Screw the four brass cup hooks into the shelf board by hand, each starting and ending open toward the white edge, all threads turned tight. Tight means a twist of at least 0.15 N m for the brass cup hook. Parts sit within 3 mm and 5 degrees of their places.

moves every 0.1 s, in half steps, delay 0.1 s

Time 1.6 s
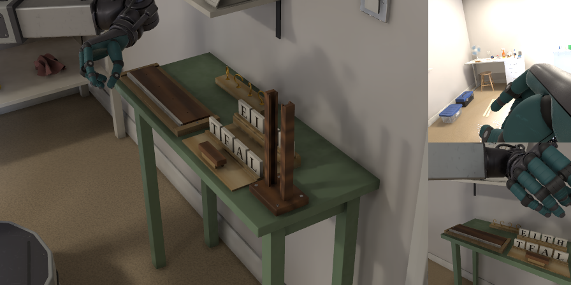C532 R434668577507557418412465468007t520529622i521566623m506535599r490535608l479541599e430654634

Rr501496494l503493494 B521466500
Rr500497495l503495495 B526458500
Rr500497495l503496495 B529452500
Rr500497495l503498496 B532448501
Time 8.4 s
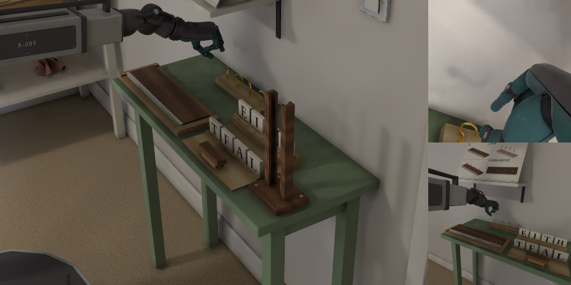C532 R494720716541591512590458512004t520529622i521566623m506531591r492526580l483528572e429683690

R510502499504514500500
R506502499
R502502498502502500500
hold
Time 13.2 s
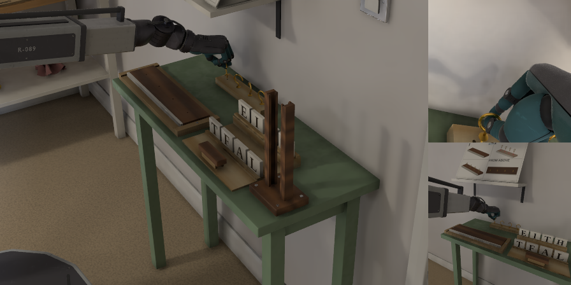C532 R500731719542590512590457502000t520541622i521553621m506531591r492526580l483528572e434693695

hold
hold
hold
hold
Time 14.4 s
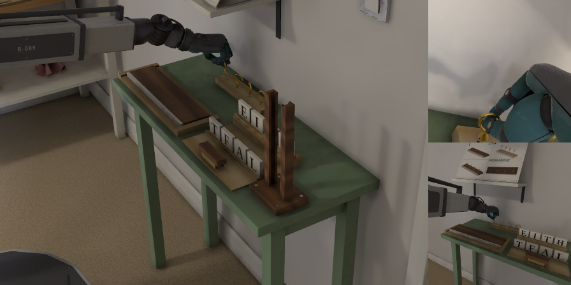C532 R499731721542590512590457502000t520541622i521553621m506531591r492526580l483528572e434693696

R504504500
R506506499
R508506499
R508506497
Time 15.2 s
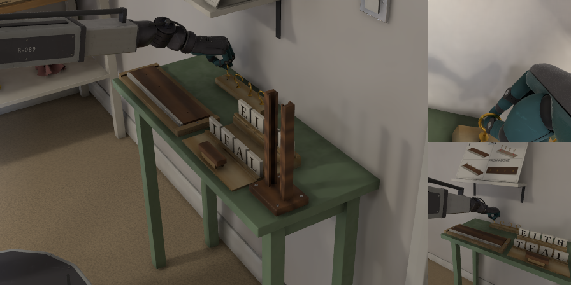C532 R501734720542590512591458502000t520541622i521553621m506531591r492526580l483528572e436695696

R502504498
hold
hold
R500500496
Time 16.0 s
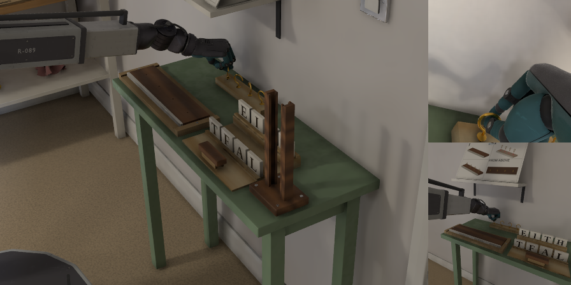C532 R501735719542590512590457502000t520541622i521553621m506531591r492526580l483528572e435696695

R503508492
R501508496
R502506498
R502504498
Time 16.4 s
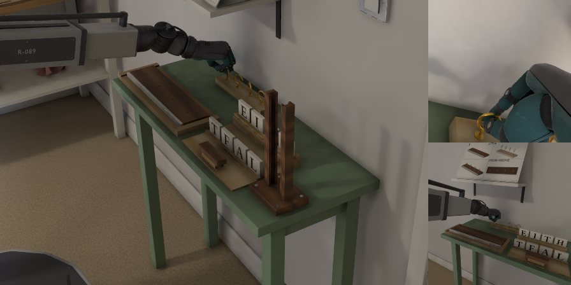C532 R501736718542590512590457502000t520541622i521553621m506531591r492526580l483528572e435697694

R502502498
hold
hold
R502502500
R502504500
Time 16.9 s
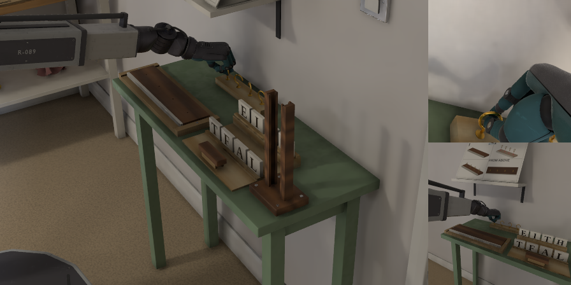C532 R501736718542590512590457502000t520541622i521553621m506531591r492526580l483528572e436697694

R502504502
R502500504
R502498502
R502496500
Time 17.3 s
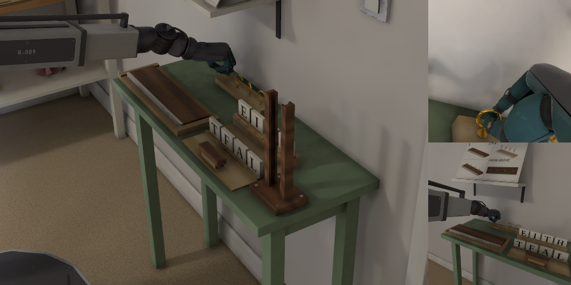C532 R502737719542590512590457502000t520541622i521553621m506531591r492526580l483528572e436697695

R500492498
R500488498
R502486498
R502484498
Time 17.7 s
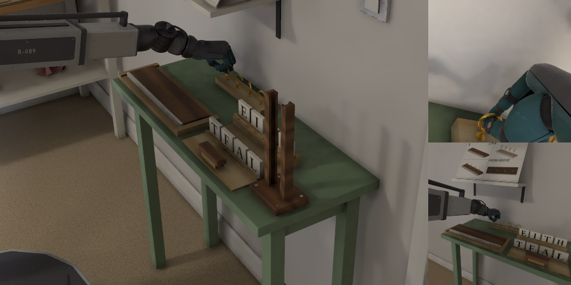C532 R501735719542590512591458502000t520541622i521553621m506531591r492526580l483528572e436696695

R502482498
R502484500
R502490500
hold
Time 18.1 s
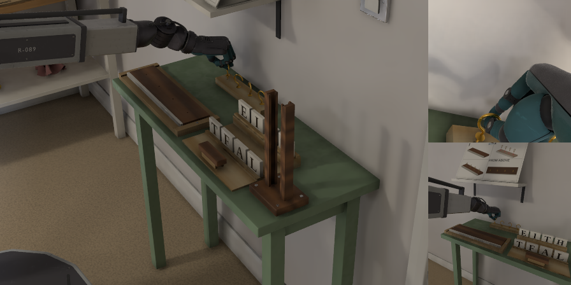C532 R502732719542590512591458502000t520541622i521553621m506531591r492526580l483528572e436693695

hold
hold
R493494489500508502500
R483486478500518504500
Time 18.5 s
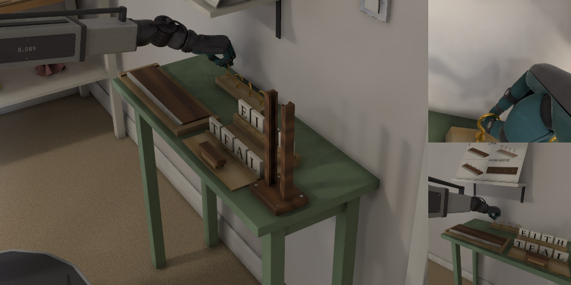C532 R501732719542590511591458501000t520541622i521553621m506531591r492526580l483528572e435692695

R471476461503530506500
R459468447503542510500
R447464430505556511500
R441468417507564511500
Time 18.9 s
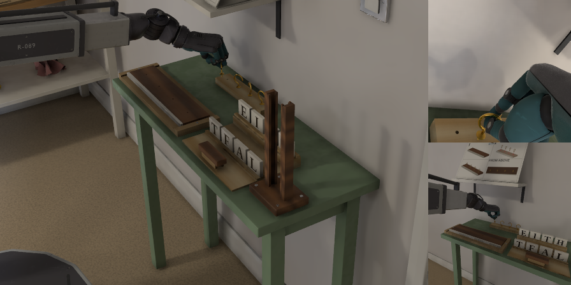C532 R494726709539592503590463477000t520541622i521553621m506531591r492526580l483528572e428685695

R442476406509570511500
R446488404509572511500
R448500404509572511500
R450512405509570511500
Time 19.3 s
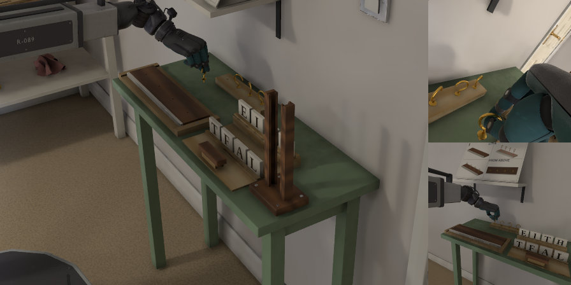C532 R479722686530595492564474428000t520541622i521553621m506531591r492526580l483528572e424679693

R457520415509562509500
R465524428509552507500
R476522449507538505500
R486516467504526503500
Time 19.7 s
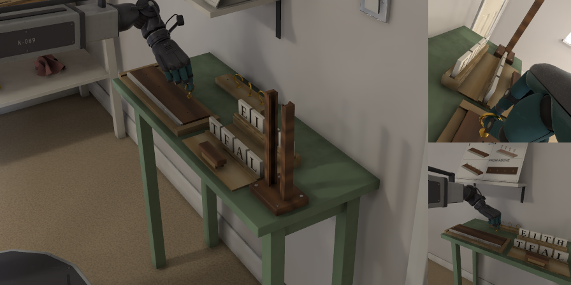C532 R471726672523597489536481409000t520541622i521553621m506531591r492526580l483528572e426680687

R496508482
hold
hold
hold
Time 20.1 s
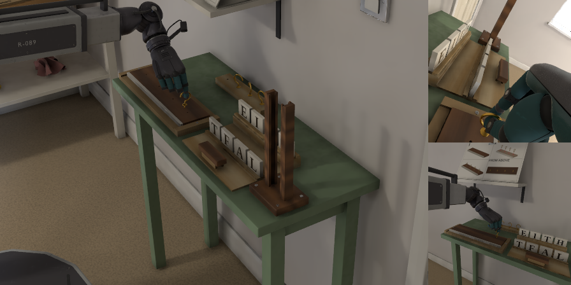C532 R470728669521597489529483406000t520541622i521553621m506531591r492526580l483528572e427681686

hold
R500502502500498496500
R500506504501494492500
R501508506502488486500
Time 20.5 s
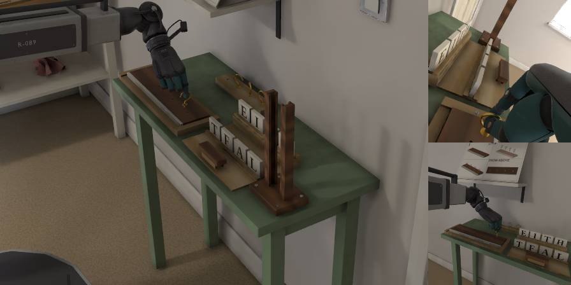C532 R470728670523597489530482406000t520541622i521553621m506531591r492526580l483528572e426682686

R499510506504486481500
R499510506504488483500
R500508504504490487500
hold
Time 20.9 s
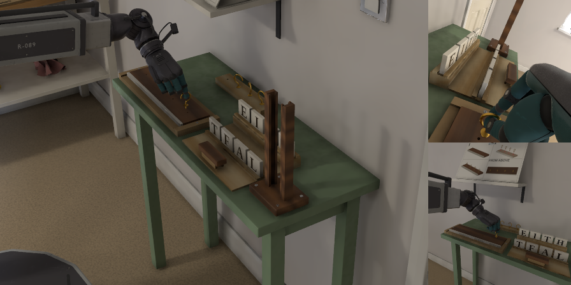C532 R470730671535593494536480409000t520541622i521553621m506531591r492526580l483528572e419685684

hold
hold
hold
hold
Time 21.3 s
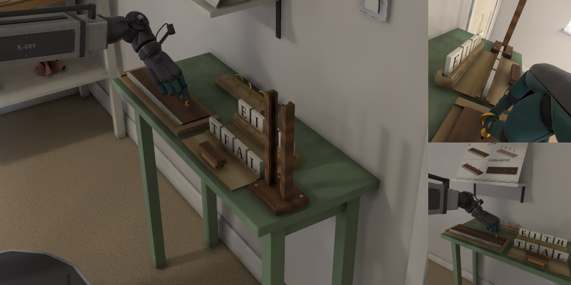C532 R470730672537593495537480409000t520541622i521553621m506531591r492526580l483528572e418685684

R502502498
R504506498500502500500
R503508496
R503508496
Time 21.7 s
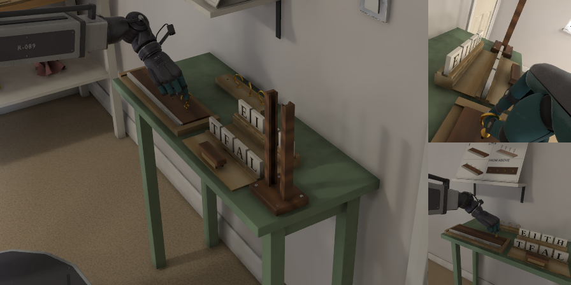C532 R470731671537593495536480409000t520541622i521553621m506531591r492526580l483528572e419686684

R503508494
R503508494
R503508496
R502508498
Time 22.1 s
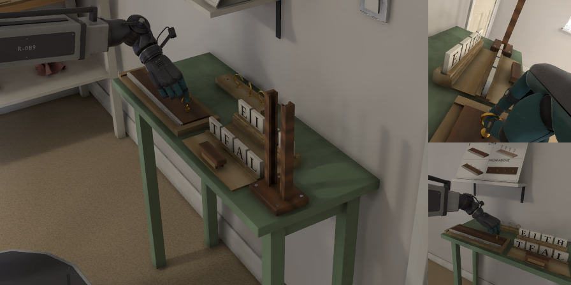C532 R471733671537593495536480409000t520541622i521553621m506531591r492526580l483528572e419688683

R502508498
R502506498
hold
hold
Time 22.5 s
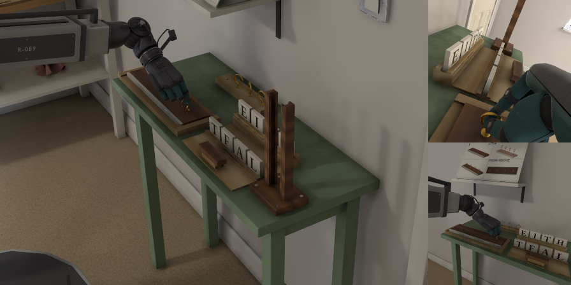C532 R471734671537593495536480409000t520540622i521553621m506531591r492526580l483528572e419688683

Rt500491501i500508502
Rt500489501
Ri500508502
Ri500507501
hold
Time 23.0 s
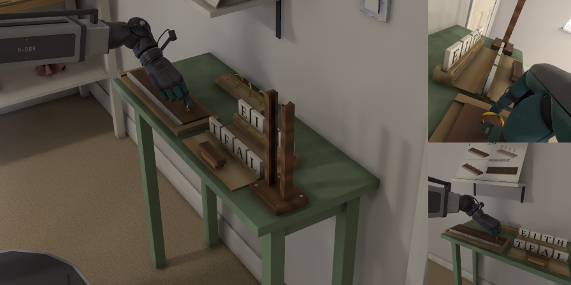C532 R471734670537593495536480409000t520531623i521561622m506531590r492526580l483528572e419688683

hold
hold
hold
hold
R498492500
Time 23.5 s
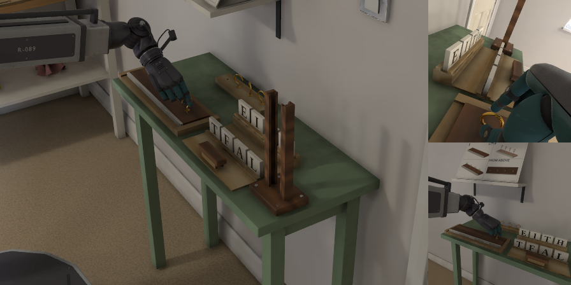C532 R471734670537593495536480409004t520529623i521565623m506531590r492526580l483528572e419688683

R496482502500498500500
R499468508498490500500
R506458515494482503500
R517452526490468503500
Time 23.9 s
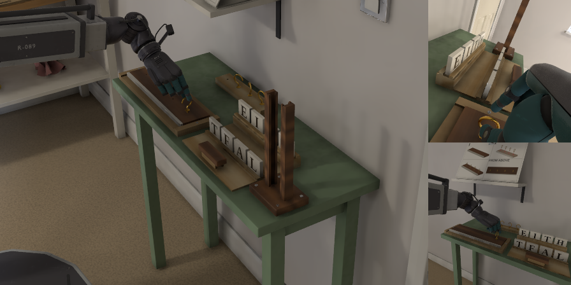C532 R470728673536593495543479412004t520529623i521565623m506531590r492526580l483528572e417683683

R531452537488456503500
R544462543486446504500
R552474548484438502500
R558484549484434500500
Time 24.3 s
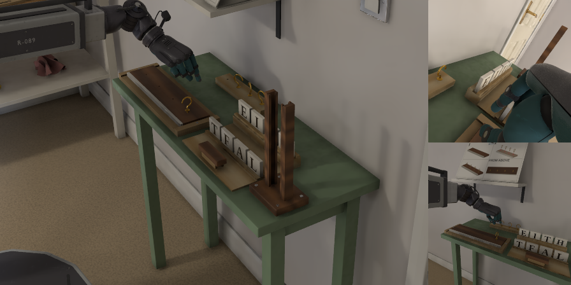C532 R479719682535594499573472437004t520529623i521565623m506531590r492526580l483528572e419678683

R560492547483434496500
R560500545485434494500
R560504547487434494500
R560508545487436492500
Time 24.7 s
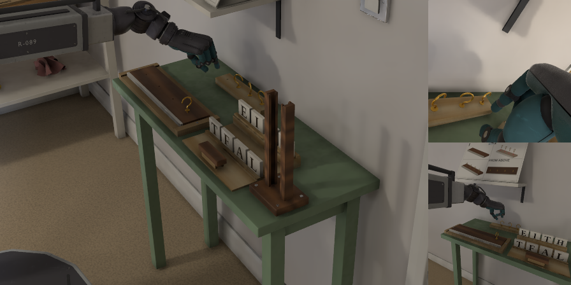C532 R491719693536593504592466482004t520529623i521565623m506531590r492526580l483528572e426679679

R558510543489436489500
R551510536491444489500
R544506529495454491500
R533504520497466492500
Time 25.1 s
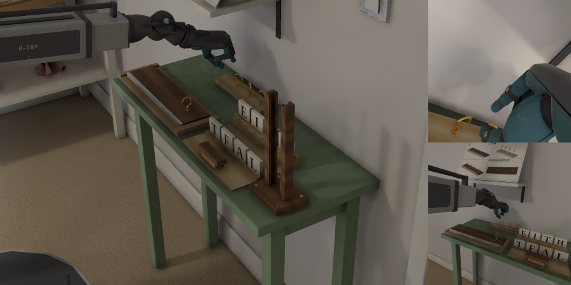C532 R502720701538592511589460523004t520529623i521565623m506531590r492526580l483528572e437682675

R522504511499478494500
hold
R504502500
R502500500
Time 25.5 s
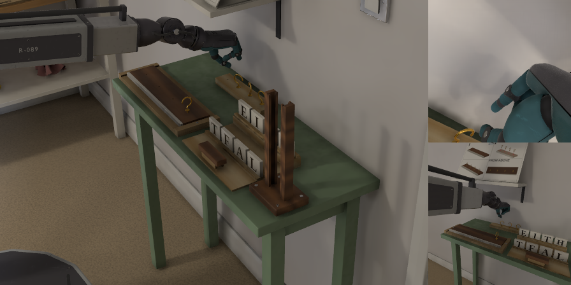C532 R505721703540591515585458532004t520529623i521565623m506531590r492526580l483528572e440683673

hold
R502500498500498500500
R501502496502492502500
R503502494502484502500
R505502489504476503500
